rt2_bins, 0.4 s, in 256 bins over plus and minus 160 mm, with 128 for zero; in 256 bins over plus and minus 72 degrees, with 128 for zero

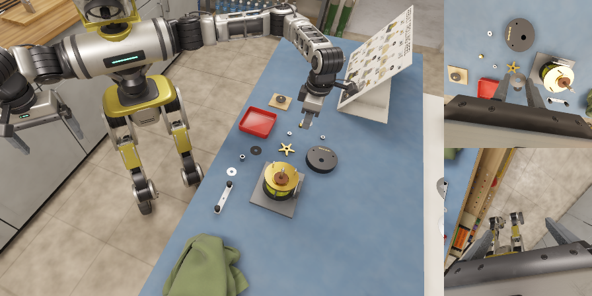R 344 -211 309, 0 0 -100, 0 -100 0, 110. L 427 461 188, 1 0 -100, 70 -71 0, 33. Base. Camera 862 25 793, -57 21 -79, 36 93 -2

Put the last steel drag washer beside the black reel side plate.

0 128 128 128 128 128 128 0 92 175 90 128 128 128 187 128 128 128
